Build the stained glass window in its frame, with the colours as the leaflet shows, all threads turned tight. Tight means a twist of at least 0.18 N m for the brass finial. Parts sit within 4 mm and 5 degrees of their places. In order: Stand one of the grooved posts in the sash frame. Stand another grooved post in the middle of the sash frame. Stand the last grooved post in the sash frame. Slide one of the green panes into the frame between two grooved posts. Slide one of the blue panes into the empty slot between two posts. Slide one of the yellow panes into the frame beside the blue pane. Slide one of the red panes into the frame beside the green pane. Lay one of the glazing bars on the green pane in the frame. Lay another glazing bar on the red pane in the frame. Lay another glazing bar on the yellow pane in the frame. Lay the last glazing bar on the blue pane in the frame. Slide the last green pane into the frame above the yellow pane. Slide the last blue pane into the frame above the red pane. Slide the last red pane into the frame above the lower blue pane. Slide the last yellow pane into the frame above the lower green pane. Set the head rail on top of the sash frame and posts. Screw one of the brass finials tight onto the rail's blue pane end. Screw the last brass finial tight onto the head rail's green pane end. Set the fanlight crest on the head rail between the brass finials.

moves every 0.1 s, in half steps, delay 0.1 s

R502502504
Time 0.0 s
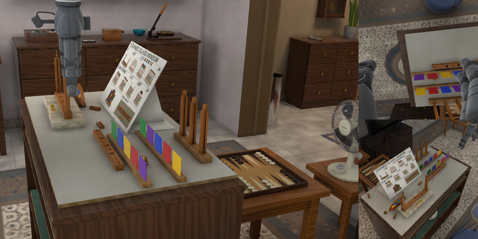C519 R434567519500600500477500597152t500408677i515590678m485590678e394456422

B501503501
B502512504
B503524507
R500502509 B503535510
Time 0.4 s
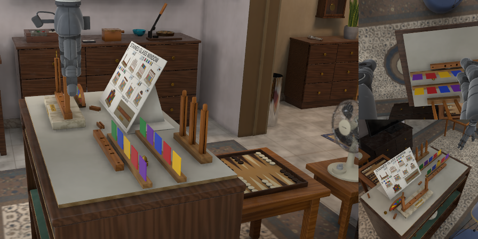C519 R433567523500600501476499597152t500408677i515590678m485590678e394456425

B504545513
B504553515
B502558516
B502562517
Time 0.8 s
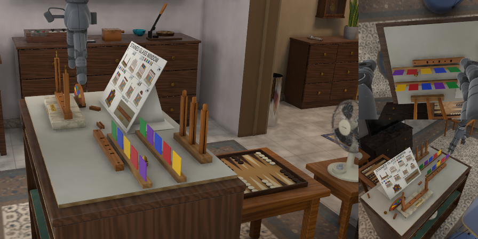C519 R432567552500600500472500596152t500408677i515590678m485590678e396457448

B502565518
B502564518
B502561517
B503556515
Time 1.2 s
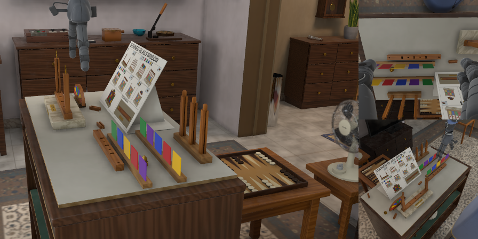C519 R426567587500600500467500594152t500408677i515590678m485590678e395457480

B503548513
B502539511
B502528508
B501517505
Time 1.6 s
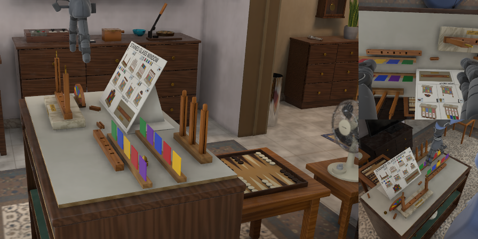C519 R421567611500600500464500593152t500408677i515590678m485590678e394457505

hold
hold
hold
hold
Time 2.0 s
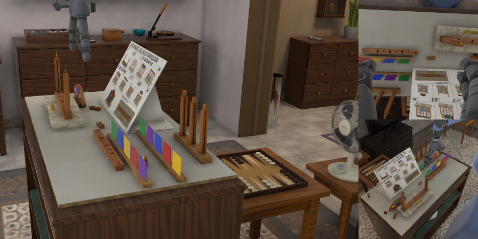C519 R421567614500600500463500593152t500408677i515590678m485590678e394458511

hold
R511504504500494500500t500507500i500494500m500494500
R529508500500488500500t500512500i500488500m500488500
R550514498500482500500t500511500i500489500m500489500
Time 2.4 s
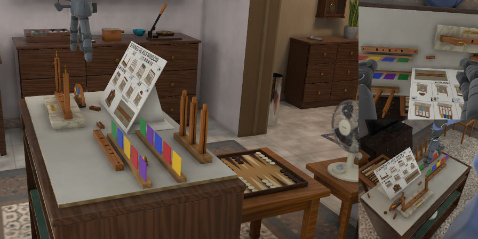C519 R423567615500600500460500592151t500413677i515586679m485586679e394457511

R569518500501476502500t500509499i500490499m500490499e516508515
R583520502501470502500t500507499i500489499m500489499e518506523
R592522502500464500500t500506500i500489500m500489500e523508529
R597524502500464500500t500506500i500488500m500488500e525510533
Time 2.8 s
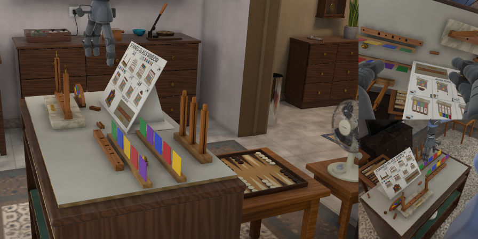C519 R439572615497600500443498582123t500425676i515571678m485571678e398459515

R598524501502464499500t500507500i500488500m500488500e525508539
R596524500502464499500t500508500i500488500m500488500e527508542
R598522500501464497500t500508500i500488500m500488500e528506549
R598524500499464498500t500509500i500488500m500488500
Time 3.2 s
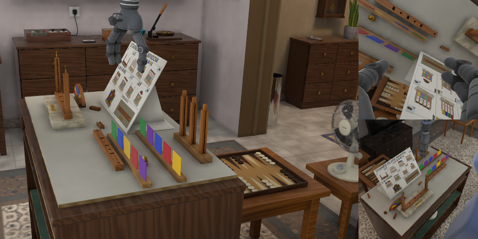C519 R461577615495600501423496563100t500434677i515556678m485556678e404461524

R598522501499462498500t500509500i500488500m500488500e538526555
R598524501499464498500t500509500i500488500m500488500e541538553
R598524501500464500500t500509500i500488500m500488500
R596524500500464500500t500510500i500488500m500488500
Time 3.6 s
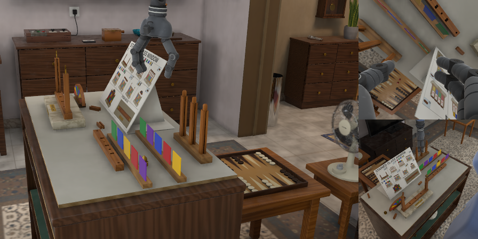C519 R484582614494600499408495539074t500445677i515542678m485542678e412466537

R594522501499464498500t500512500i500488500m500488500
R583522502499468498500t500512500i500488500m500488500e534536570
R570524502499474498500t500512500i500495500m500495500e530542559
R542528500499484498500t500512500i500496500m500496500e521534539
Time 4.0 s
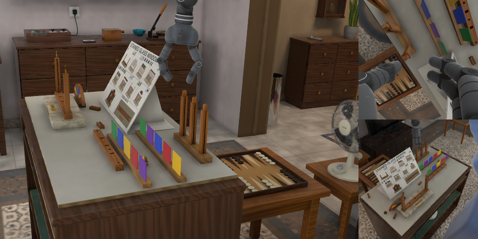C519 R504587614493600498401493515046t500459677i515527678m485527678e419471553

R516526501498492496500t500512500
R501514502t500502499i500497499m500497499
Rt500509497i500491498m500491498
Rt500502500i500499500m500499500
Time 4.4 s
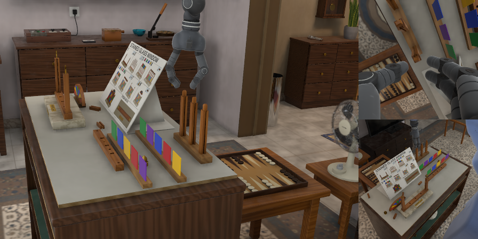C519 R508592614494600497401494509033t500469676i515524678m485524678e422476557

Rt500509498i500495499m500495499
Rt500500501i500504501m500504501
Rt500500501
R497498504
R495498504
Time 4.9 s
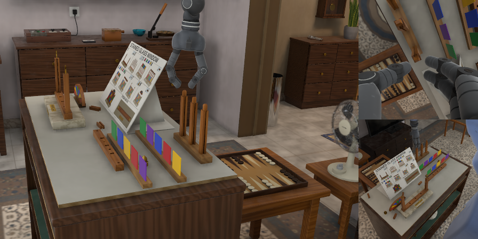C519 R508592614494600497401495509026t500475676i515523678m485523678e422476557

hold
R495500503
hold
hold
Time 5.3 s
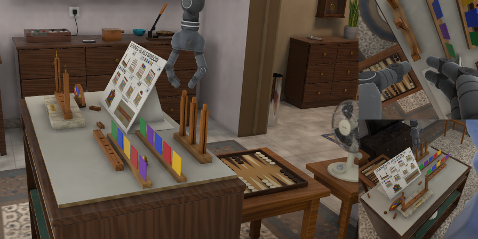C519 R508591615494600497401495509028t500474676i515524678m485524678e422476557

R501514497
R504530494502500499500
R502544495
R499550498e515540499
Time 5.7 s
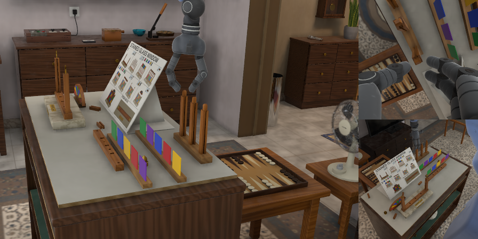C519 R508596614494600497401495509028t500474676i515524678m485524678e423478557

R496552500e521556497
R496552500
R496554500
R496550502500498500500
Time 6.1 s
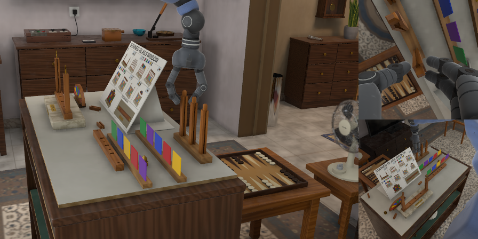C519 R509608614494600497401495509028t500474676i515524678m485524678e426487555

R498542501
R498534501
R496520502
hold
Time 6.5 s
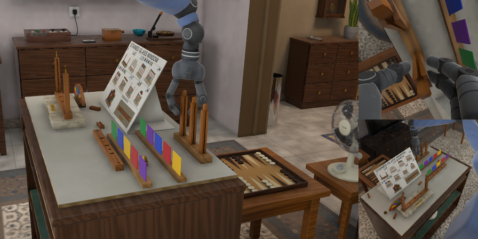C519 R509617614494600497401494509028t500474676i515524678m485524678e427492555

hold
Rt500504500i500496500m500496500
hold
Rt500505500i500495500m500495500
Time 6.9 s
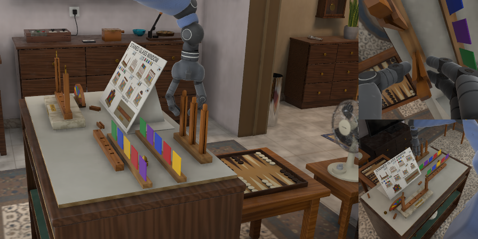C519 R508616614494600497401494508024t500476676i515523678m485523678e428493555

Rt500504500i500495500m500495500
Rt500504500i500495500m500495500
Rt500504500i500495500m500495500
Rt500504500i500495500m500495500
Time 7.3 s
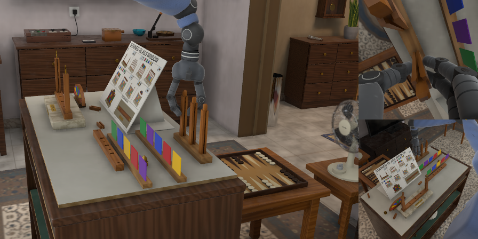C519 R509616614494600497401494508014t500481676i515517678m485517678e428493555

Rt500499500i500501500m500495500
Rt500499500i500501500m500495500
Rm500495500
Rm500495500
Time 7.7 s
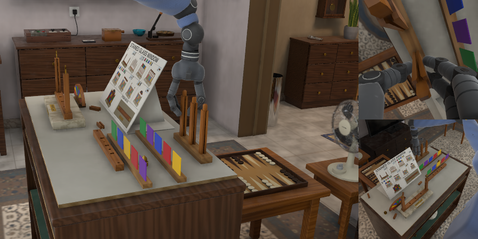C519 R509616614494600497401494508011t500481677i515518679m485511678e428493555

Rt500503499i500497499m500499499
Rt500505499i500495499m500499499
hold
hold
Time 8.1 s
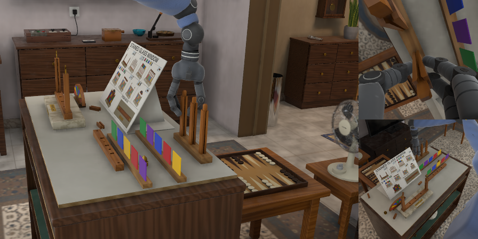C519 R509616614494600497401494508007t500483677i515517679m485508677e428493555

Ri500495498
hold
R498498501
R496484502
R496466500
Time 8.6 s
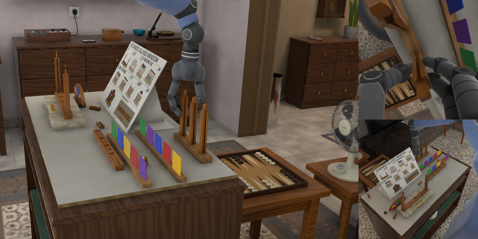C519 R509616614494600497401494508007t500483677i515516678m485508677e428493555

R494442501
R493424503
R485408510e485450510
R474402515e482444509
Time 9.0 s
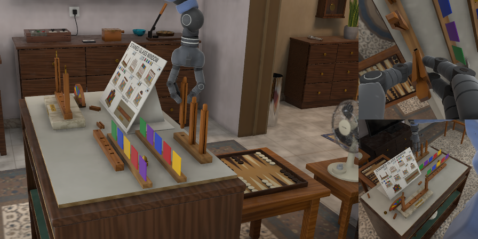C519 R508602614495600498400495509007t500483677i515516678m485508677e425487554

R464402522e480446505
R455406526498502501500e480450505
R450410531e478452504
R445414533e478454504
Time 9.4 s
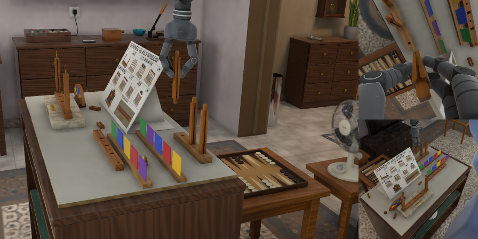C519 R500581619495600497401496509007t500483677i515516678m485508677e420474552

R432426535e471442505
R421438538501502502500e466436503
R411460541e474458492
R402486541e485482483
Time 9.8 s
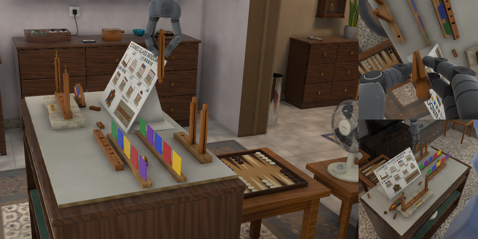C519 R485566627495600498401496510007t500483677i515516678m485508677e413460550

R402512536
R402526536500502500500
R403536533
R401538534
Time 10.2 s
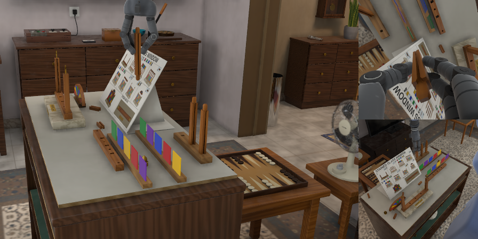C519 R464569634496600497401497511007t500483677i515516678m485508677e410458545

R401538534e505512493
R403538533e506510499
R401538534501502502500e508514503
R403540533e511518504
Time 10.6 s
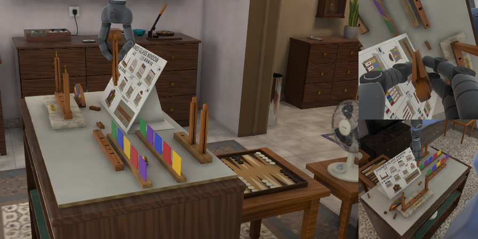C519 R443577641496600497401497512007t500483677i515516678m485508677e411460543

R403540533e511516510
R405540533e512514516
R403538533e514516520
R403538533501502502500e515516526
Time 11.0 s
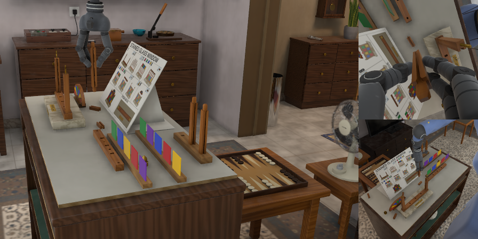C519 R422585648496600497401497512007t500483677i515516678m485508677e413463547

R403538533e516514532
R405540533e516514537
R415538530
R430534525e521532530
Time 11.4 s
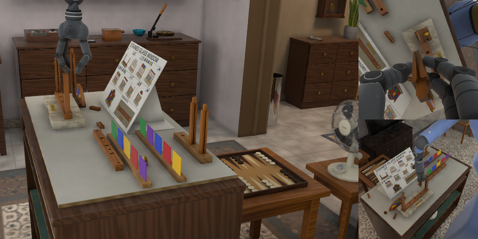C519 R402593655496600497401496513007t500483677i515516678m485508677e417465556

R457532516e521538516
R481530507
R494518501
R496506500
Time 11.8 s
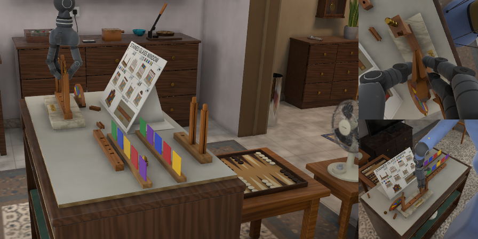C519 R394600658495600498401496513007t500483677i515516678m485508677e421471562

hold
hold
R499506503
R499512503503500501500
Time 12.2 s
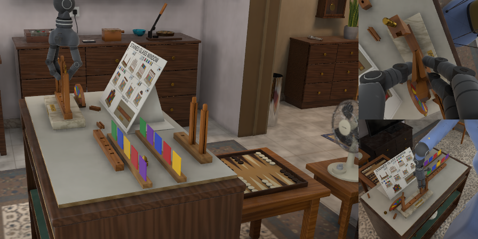C519 R394600658495600498401495513007t500483677i515516678m485508677e421472562

R499510503
R498506501
R498506501
R498508501
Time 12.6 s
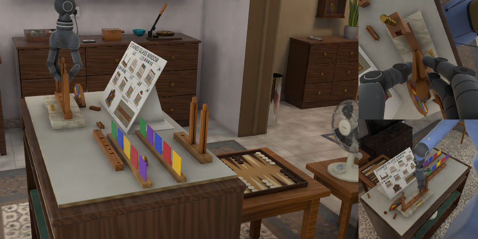C519 R394602658494600499401495513007t500483677i515516678m485508677e422474561

R498510501
R498512501
R496516502
R496518502
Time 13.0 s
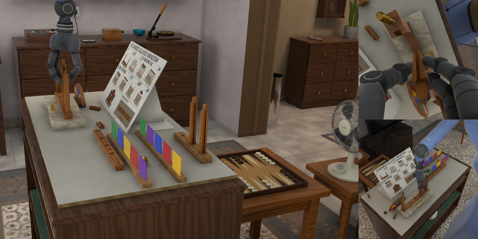C519 R394604658495600499401495513007t500483677i515516678m485508677e422475561

R498520501
R498518501
R496512502
hold
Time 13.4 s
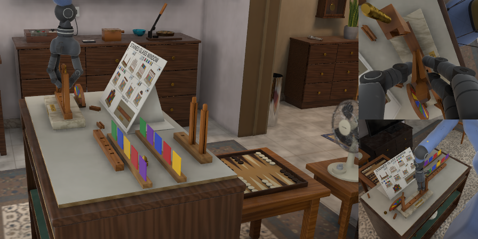C519 R394608658495600499401495513007t500483677i515516678m485508677e424478562

Ri500497499
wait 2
Rt500501500i500499500
Rt500499500i500501500m500501500
Rt500497500i500502500m500503500
Rt500496500i500503500m500504500
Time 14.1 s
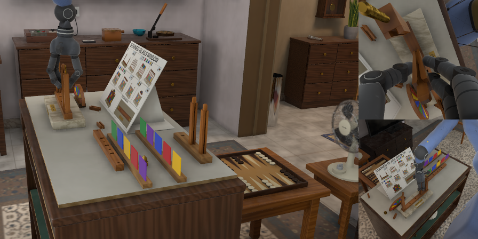C519 R394608658495600499401495513008t500482677i515517679m485508677e424478563

Rt500495500i500504500m500505500
Rt500493500i500507500m500513501
Rt500495500i500505500m500512501
hold
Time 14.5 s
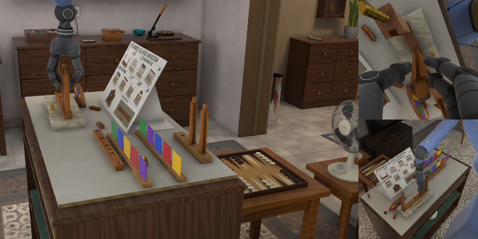C519 R394608658495600499401495513019t500476677i515522678m485515677e424478563

Rm500504500
Rm500502500
hold
hold
R498486501
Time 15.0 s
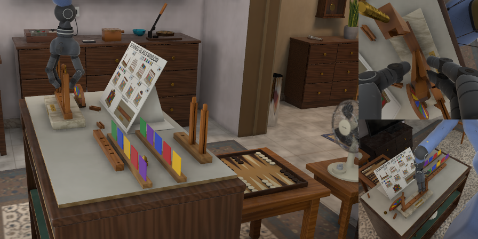C519 R394608658495600499401495513028t500474677i515525679m485524678e424478563

R497466499e486472485
R497442499e479456479
R496424502e474450475
R498408501e470446470
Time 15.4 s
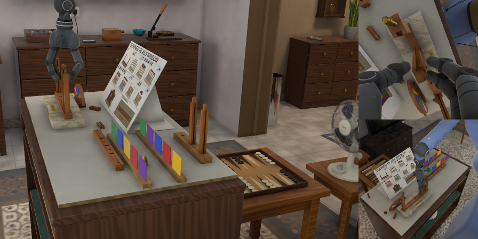C519 R394599658495600499401495513028t500474677i515525679m485524678e421473561

R505404497e466446466
R534422483e470460452
R562450468e478482444
R582480458e486500443
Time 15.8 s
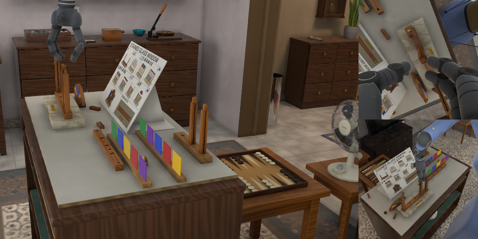C519 R400580655495600499401495513028t500474677i515525679m485524678e415462553

R591500454e494512450
R591508454e496514455
R590510452497498499500e495512462
R590510452e495514467
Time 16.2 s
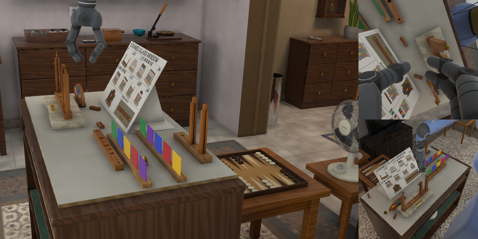C519 R420580645494600499401494513028t500474677i515525679m485524678e413464541

R591508454e497514470
R591510454e499512476
R590510452e499512480
R592510451499498498500e500512487
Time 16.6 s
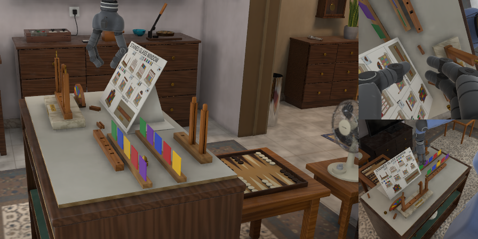C519 R441582634493600499401494512028t500474677i515525679m485524678e412467535

R593510453e503510492
R592508456
R591508454
R592510451
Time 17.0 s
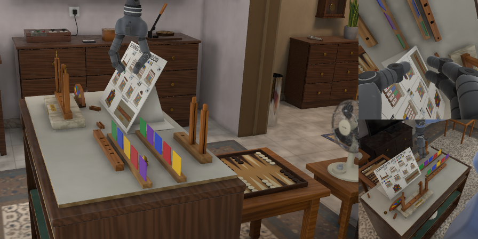C519 R461583624493600499401493511028t500474677i515525679m485524678e413470532

R592510451498498496500e510508515
R591510454e511506523
R591508454e513508527
R591508454
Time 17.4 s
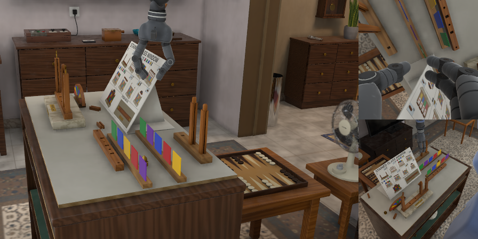C519 R482585613493600499401493510028t500474677i515525679m485524678e414472534

R593508453
R593510453496498497500
R589510455
R581510461
